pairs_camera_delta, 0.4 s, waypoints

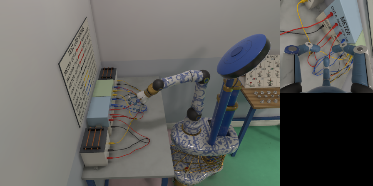R -52 90 1374, -67 56 49, -33 -81 48, 35, tips 0 -26 133, 22 13 133, -22 13 133. Base. Camera 1134, -3 -78 -63

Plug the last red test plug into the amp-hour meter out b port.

position x=+80 y=+31 z=-63 rotation rx=-0.7 ry=+6.2 rz=-7.6 grip=+25 thumb thumb_x=+0 thumb_y=-12 thumb_z=+7 index index_x=+11 index_y=+6 index_z=+7 middle middle_x=-11 middle_y=+6 middle_z=+7 | base forward=+0 left=+0 turn_left=+0.0
